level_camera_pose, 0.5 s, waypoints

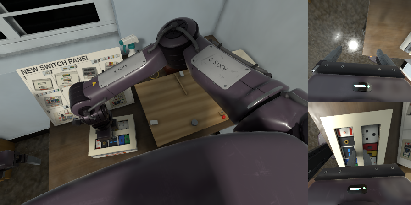R -185 616 196, 0 100 0, -16 0 99, 20. L -488 570 52, 0 100 0, 94 0 34, 110. Base. Head -20 60. Camera 696, 0 87 50, 100 0 0
R454654299500600500484500599020 L378642263500600500594500534110 B500500500 E500500

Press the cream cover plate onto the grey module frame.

R454656299500600500484500599000
